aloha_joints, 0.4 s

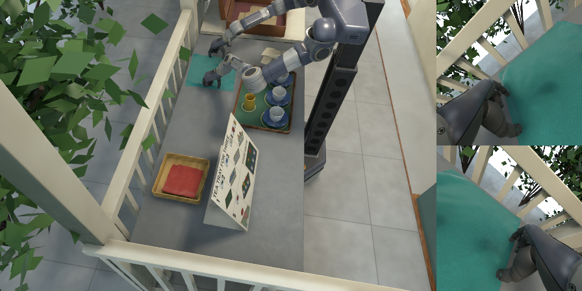R joints 42 53 -92 73 27 -49 48, 593 -185 15, 1 0 -100, 100 1 1, 46, tips 16 5 125, 15 89 125, 6 44 74, -10 40 65, -21 39 59. L joints 23 66 -108 72 30 -52 79, 578 77 15, 1 0 -100, -100 -1 -1, 46, tips 15 -5 124, 15 -88 125, 6 -43 74, -10 -40 66, -22 -39 60. Torso joints 633. Base. Camera 313 1353 1270, 10 -56 -82, -98 -17 0
[0.401, 1.146, -1.890, 1.261, 0.521, -0.911, 1.386, 0.48, 0.015, -0.005, 0.124, 0.015, -0.088, 0.125, 0.006, -0.043, 0.074, -0.010, -0.040, 0.066, -0.022, -0.039, 0.060, 0.739, 0.921, -1.611, 1.277, 0.467, -0.856, 0.835, 0.48, 0.016, 0.005, 0.125, 0.015, 0.089, 0.125, 0.006, 0.044, 0.074, -0.010, 0.040, 0.065, -0.021, 0.039, 0.059, 0.633, 0.000, 0.000, 0.000]

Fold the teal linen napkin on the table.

[0.400, 1.144, -1.891, 1.259, 0.518, -0.909, 1.388, 0.47, 0.015, -0.006, 0.124, 0.015, -0.088, 0.125, 0.006, -0.043, 0.074, -0.010, -0.040, 0.066, -0.021, -0.039, 0.060, 0.739, 0.918, -1.612, 1.274, 0.464, -0.853, 0.836, 0.48, 0.015, 0.005, 0.124, 0.015, 0.089, 0.125, 0.006, 0.044, 0.074, -0.010, 0.040, 0.065, -0.021, 0.039, 0.059, 0.633, 0.000, 0.000, 0.000]
